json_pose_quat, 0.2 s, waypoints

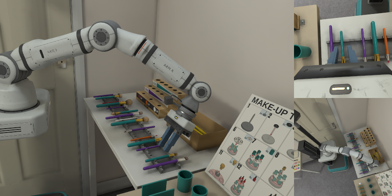R 567 -349 61, -54 -8 -84, -13 99 -1, 26. Camera 259 -1057 522, 29 89 -35, 95 -30 4
{"arm": {"position": [0.567, -0.349, 0.061], "rotation": [0.283, 0.060, -0.957, 0.023], "gripper": 0.026}}

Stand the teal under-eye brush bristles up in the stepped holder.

{"arm": {"position": [0.566, -0.350, 0.047], "rotation": [0.283, 0.059, -0.957, 0.024]}}
